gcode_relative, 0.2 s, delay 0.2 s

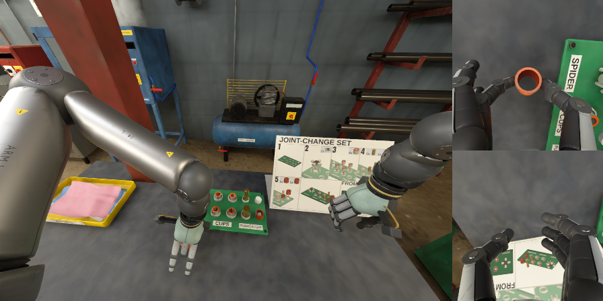R 395 -326 131, 0 0 -100, 13 99 0, 42, tips 0 -30 145, 23 29 147, 0 29 146, -23 29 147. L 337 150 33, -1 21 -98, 100 -1 -2, 33, tips 0 27 144, 23 -78 145, 0 -24 146, -23 -78 145. Base. Head 6 37. Camera 140 7 561, 79 8 -61, 10 -100 0

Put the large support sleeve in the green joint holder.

T1 G91 G1 X0.0 Y0.0 Z0.0 A0.0 B0.0 C0.0 S42.6
T2 G91 G1 X0.1 Y-0.5 Z-1.1 A6.9 B0.2 C0.0 S17.8
